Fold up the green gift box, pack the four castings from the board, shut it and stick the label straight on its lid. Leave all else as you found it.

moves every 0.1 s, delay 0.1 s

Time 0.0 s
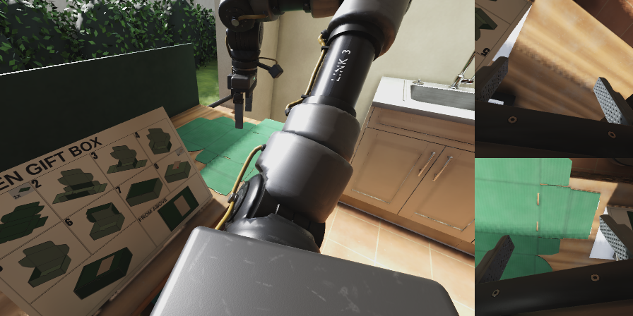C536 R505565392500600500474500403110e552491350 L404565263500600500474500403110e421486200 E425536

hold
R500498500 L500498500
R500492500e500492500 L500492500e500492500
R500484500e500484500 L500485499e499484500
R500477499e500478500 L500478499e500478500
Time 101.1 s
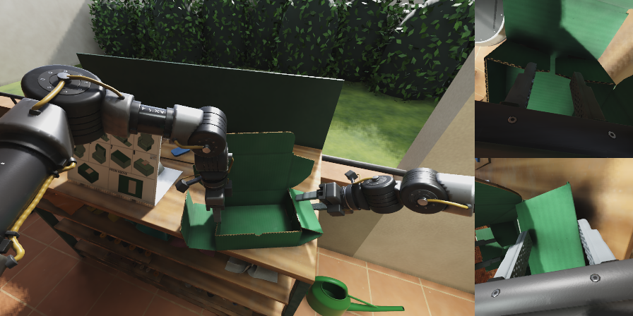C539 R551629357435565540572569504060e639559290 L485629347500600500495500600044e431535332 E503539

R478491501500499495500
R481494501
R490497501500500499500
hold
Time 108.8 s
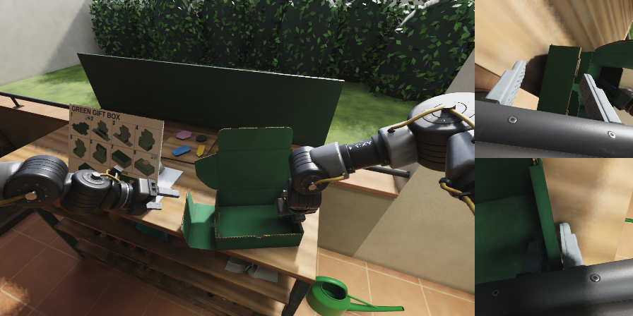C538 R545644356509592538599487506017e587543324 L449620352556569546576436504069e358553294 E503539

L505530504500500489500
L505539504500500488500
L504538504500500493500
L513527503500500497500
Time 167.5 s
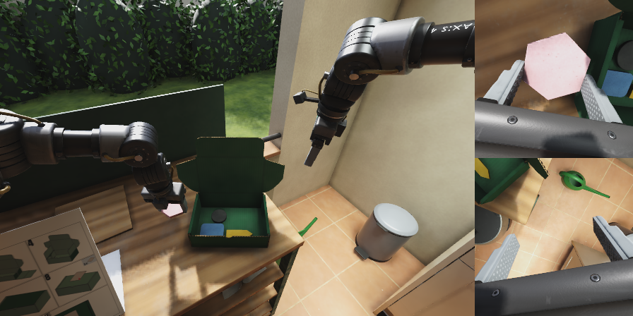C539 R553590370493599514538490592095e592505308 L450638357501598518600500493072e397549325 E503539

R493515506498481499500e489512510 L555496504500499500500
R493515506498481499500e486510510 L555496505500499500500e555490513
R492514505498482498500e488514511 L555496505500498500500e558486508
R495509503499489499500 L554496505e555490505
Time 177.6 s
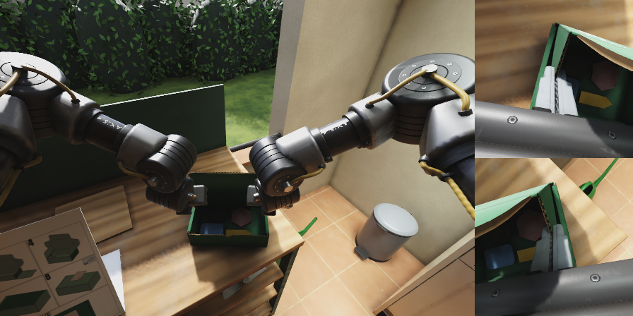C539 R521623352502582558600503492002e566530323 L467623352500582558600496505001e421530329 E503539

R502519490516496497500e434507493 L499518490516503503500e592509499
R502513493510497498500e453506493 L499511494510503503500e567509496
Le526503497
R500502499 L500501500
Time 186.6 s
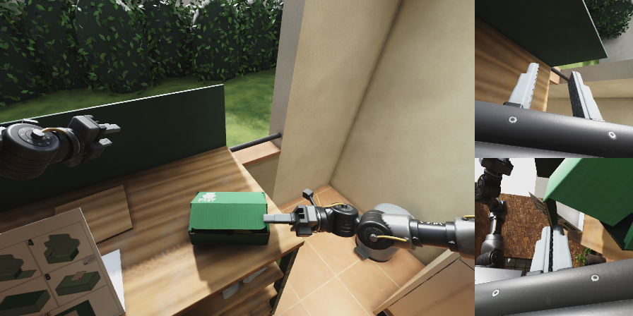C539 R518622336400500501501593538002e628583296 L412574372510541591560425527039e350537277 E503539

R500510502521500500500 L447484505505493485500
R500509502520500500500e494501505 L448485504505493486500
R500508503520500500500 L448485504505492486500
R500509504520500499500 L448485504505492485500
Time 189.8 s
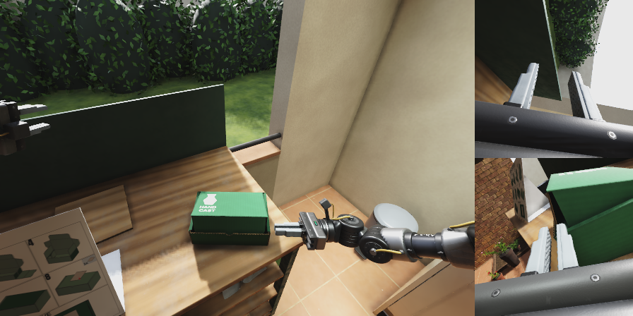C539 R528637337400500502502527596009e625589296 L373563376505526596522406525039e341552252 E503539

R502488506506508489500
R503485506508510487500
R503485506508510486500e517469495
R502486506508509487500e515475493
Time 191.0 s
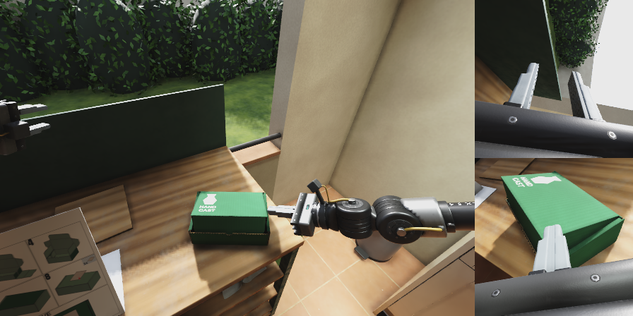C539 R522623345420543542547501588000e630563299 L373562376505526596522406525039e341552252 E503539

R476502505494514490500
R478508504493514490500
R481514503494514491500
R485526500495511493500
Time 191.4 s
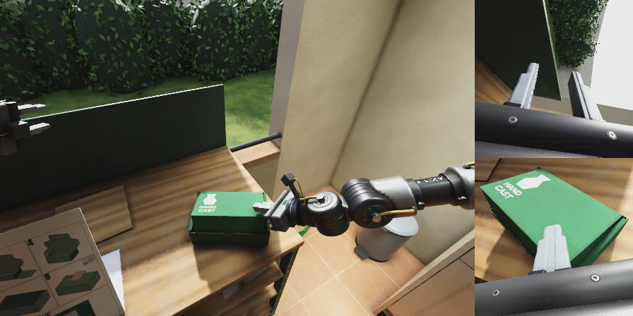C539 R512624348437558552563501577000e615555312 L373562376505526596522406525039e341551252 E503539

R490535497497507496500e472518513
R496532497498503498500e486520506
R499521499
R500514500
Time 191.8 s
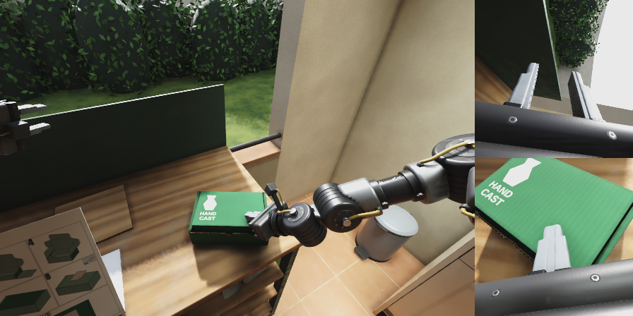C539 R508635347447564555572500570000e603559318 L373562376505526596522406525039e341552252 E503539

R501510500
R505491505500498500500
R510473510500496500500
R515462516500493500500
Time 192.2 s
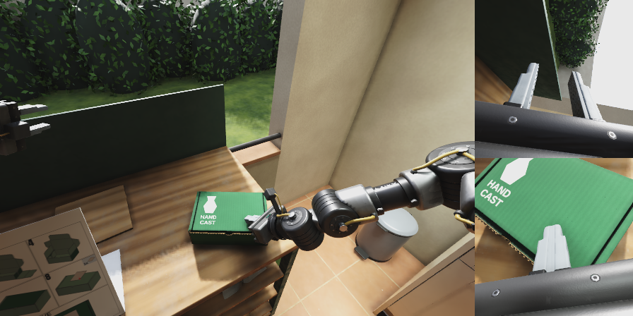C539 R508638348446564555571500570000e604561317 L373563376505526596522406525039e341552252 E503539

R517463518500491500500
R518465519500489500500e519466488
R517468518500489500500e517471488
R511478513500493500500
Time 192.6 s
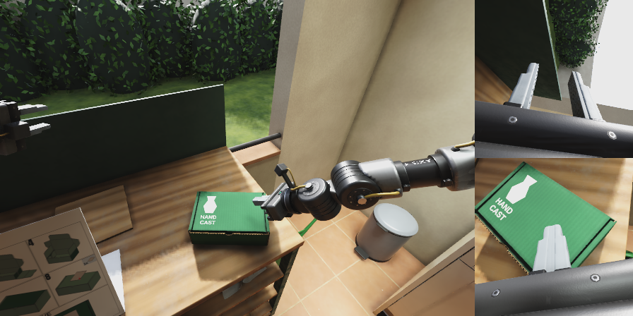C539 R515623355440564548562500578000e612547313 L373562376505526596522406525039e341552252 E503539

hold
hold
hold
hold
hold
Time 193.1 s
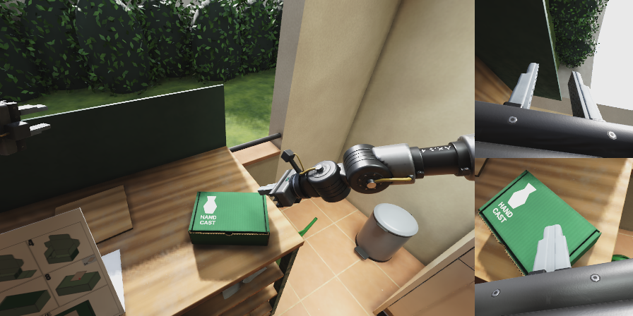C539 R518618358437564544557500582000e615543311 L373563376505526596522406525039e341552252 E503539

hold
hold
R499500500
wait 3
B499500497
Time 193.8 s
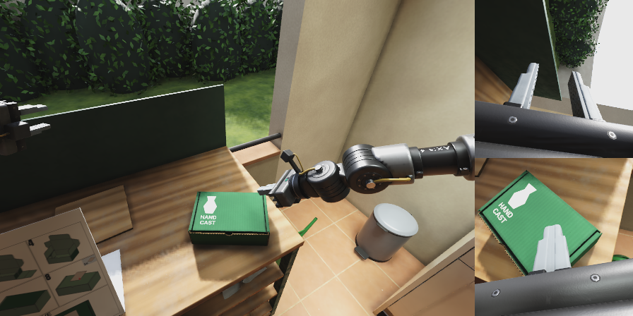C539 R517618358437564544557500582000e615543311 L373563376505526596522406525039e341552252 E503539

B498500490
B495500479
R502500500 L502499500 B492500468
B489500459
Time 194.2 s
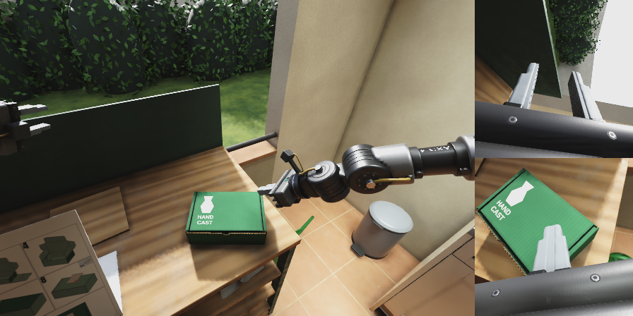C539 R518618358437564544557500582000e615543311 L373563375505526596522406525039e342552252 E503539

B487501449
R502500498 L502499500 B486501442
B484501435
B482501429
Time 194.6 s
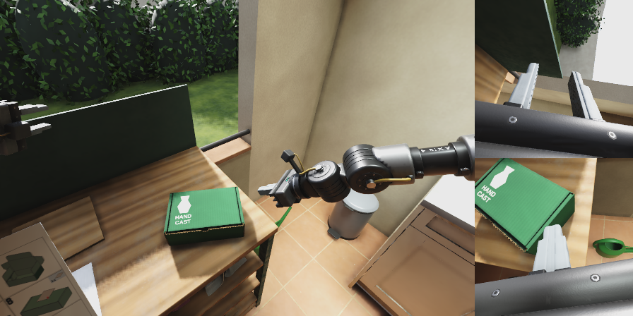C539 R518618358437564544557500582000e615543311 L373563376505526596522406524039e341551253 E503539

B481501426
R501499499 L501499499 B480501422
B480501422
B479502420
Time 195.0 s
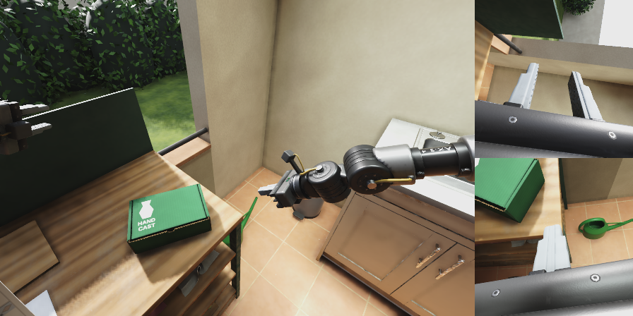C539 R518618358437564544557500582000e615543311 L373563376505526596522406525039e341551253 E503539

B480502422
B481501426
B482501431
B484501437
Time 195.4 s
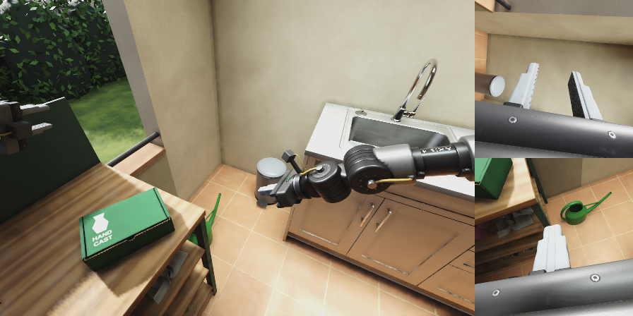C539 R518618358437564544557500582000e615543311 L373563376505526596522406525039e341551253 E503539

L499500499 B486501445
R499500501 B488501453
B490501461
R498500500 L499500499 B493501472
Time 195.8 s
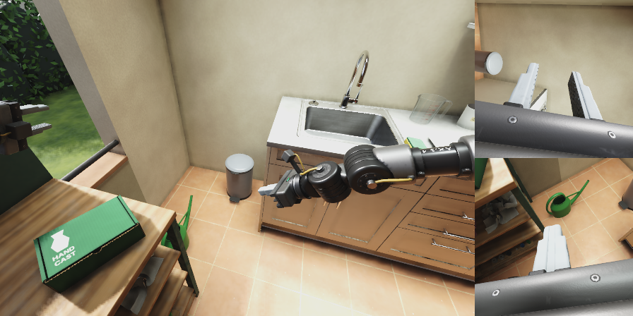C539 R518618358437564544557500582000e615543311 L373563376505526596522406525039e341551253 E503539

L498500499 B496500483
R498500500 L497501499 B498500493
B493500499
B481500501
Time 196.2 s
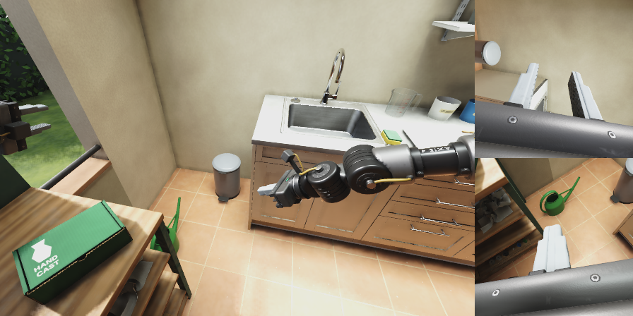C539 R518618358437564544557500582000e615543311 L373563376505526596522406525039e341552252 E503539

B468500501
B456500501
B448500500
B441500500
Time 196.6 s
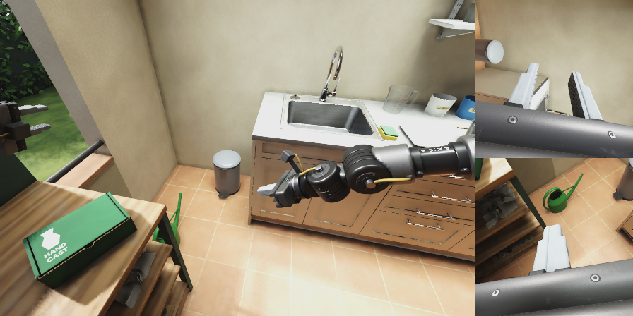C539 R518618358437564544557500582000e615543310 L373563375505527596522406525039e341551251 E503539

B438500500
B438500500
L500499499 B442500500
R500500500 B449500500
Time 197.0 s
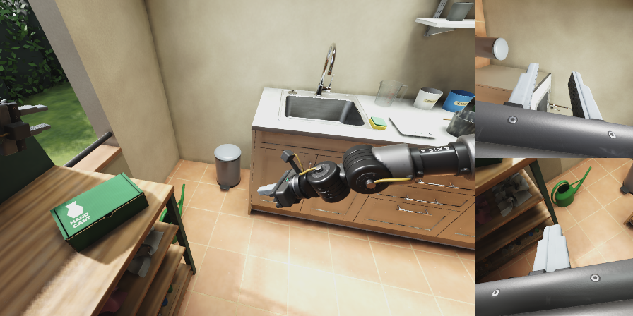C539 R518618358437564544557500582000e615543311 L373563376505526596522406525039e341552252 E503539

B458500500
B470500500
B483500500
B493500502
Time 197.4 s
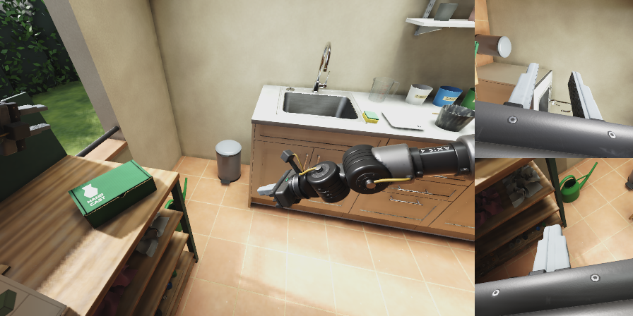C538 R517617359437564545557499582000e615544313 L373562376505526596522406524039e341552254 E503539

B497500508
B496500519
R499499499 B493500531
L497498495 B489500542
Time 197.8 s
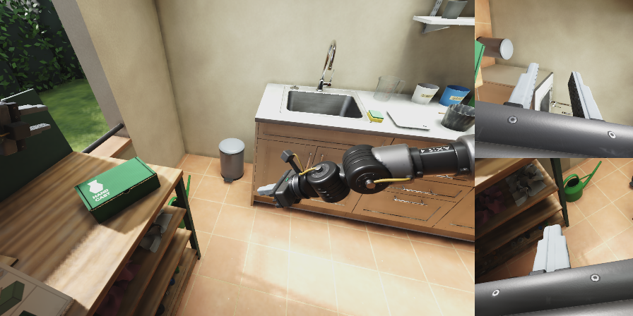C539 R517618358437564544557500582000e614543310 L373563375505527596522406525039e341551251 E503539

B486500552
R498499498 L498499497 B485499560
R499500500 B483499568
B482499572
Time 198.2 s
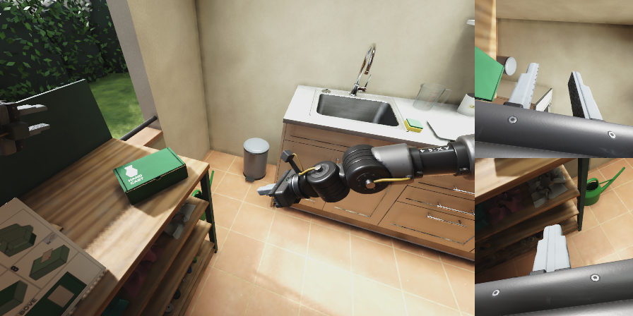C539 R517618358437564544557500582000e615543311 L372563375505526596522406525039e341552252 E503539

R500500500500499500500 L500500499 B481499576
B480499579
L499499498 B480499579
B480499580
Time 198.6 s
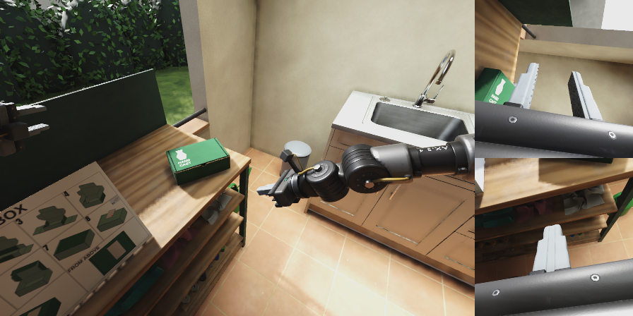C539 R517618358437564544557500582000e615544311 L372563375505526596522406525039e341552251 E503539

B481499577
B481499572
B483499566
B485499559
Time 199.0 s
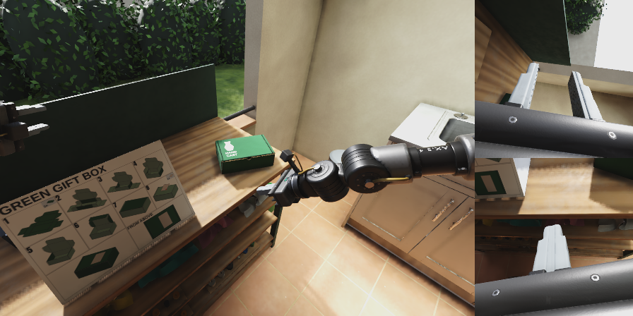C539 R517618358437564544557500582000e615544311 L372563375505526596522406525039e341552251 E503539

L502500501 B487499550
R502500500 B490499540
R502500500 L503500501 B493500528
B495500516
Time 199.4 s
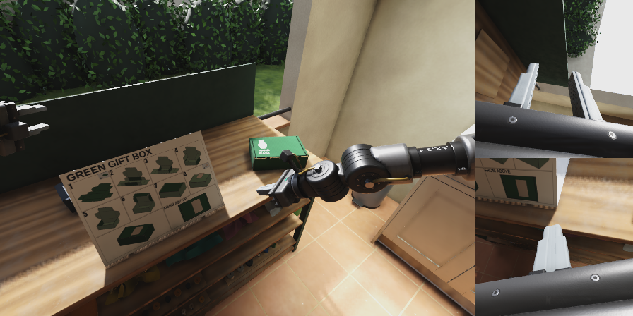C539 R517618358437564544557499582000e615544312 L372563375505526596522406524039e341552252 E503539

R503501501500501500500 L503500503
hold
hold
L500500500
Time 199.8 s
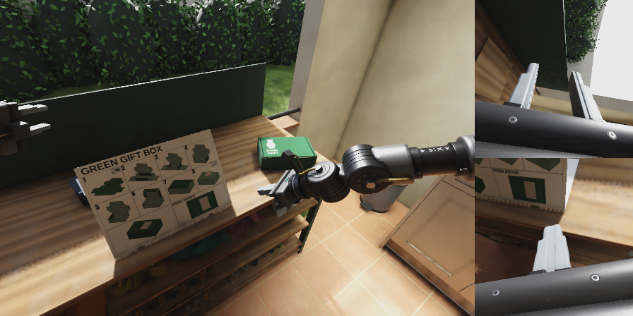C539 R518618358437564544557499582000e615543311 L373563376505526596522406524039e341552252 E503539

hold
hold
hold
hold
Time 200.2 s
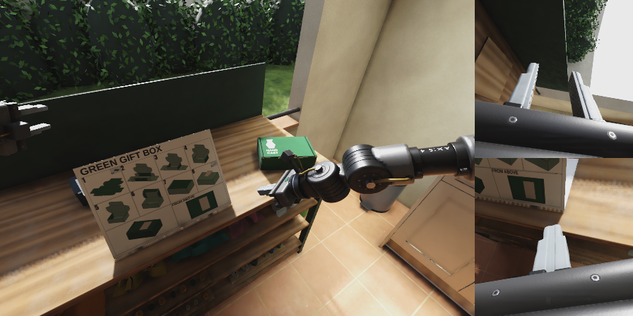C539 R518618358437564544557499582000e615543311 L373563376505526596522406525039e341552252 E503539

L491519493
L481539485
L475550480500499500500
L477549480
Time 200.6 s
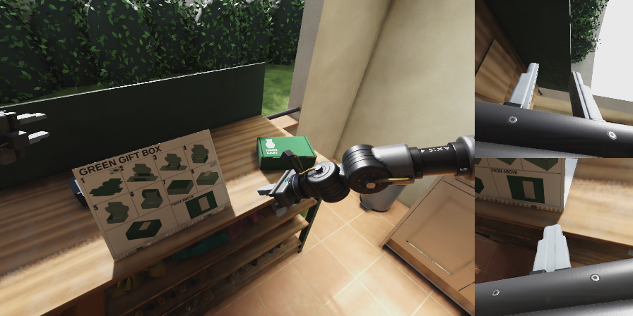C539 R517618358437564544557500582000e614543311 L369570373505527596522406525039e340555247 E503539

L482551483
L488553488
L494555492500499500500
L498556495
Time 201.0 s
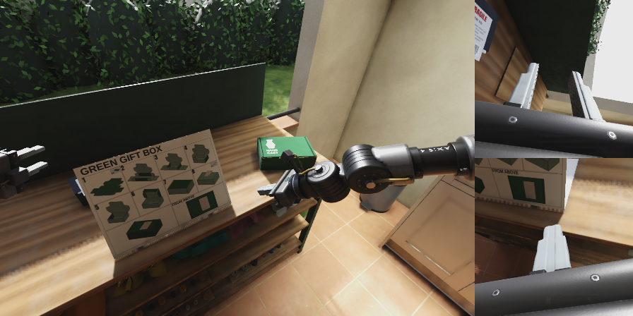C539 R518618358437564544557499582000e615543311 L361592366504526596522406525039e340558240 E503539

L500557496500499500500
L501552497
L501534498
hold
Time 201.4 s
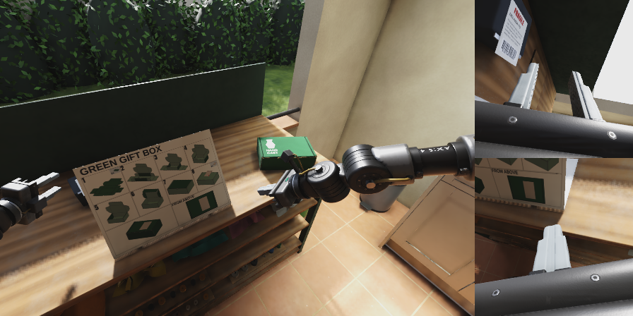C539 R518618358437564544557499582000e615543311 L361615364503527596522406525039e341559250 E503539

L501500500
hold
hold
hold
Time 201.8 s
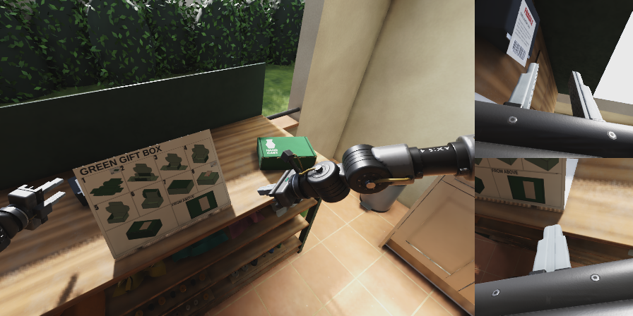C539 R517618358437564544557499582000e615543311 L361618364503526596522406525039e341559253 E503539

hold
L498500501
hold
hold
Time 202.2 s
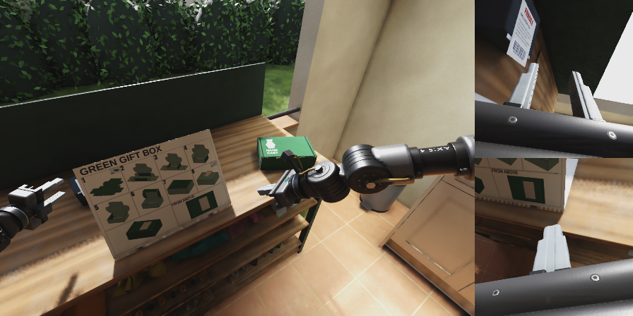C539 R518618358437564544557499582000e615543311 L361618364503526596522406525039e341559252 E503539

hold
L503513506499499494500
L507526512499497488500e507511528
L509533516498497485500e508515531
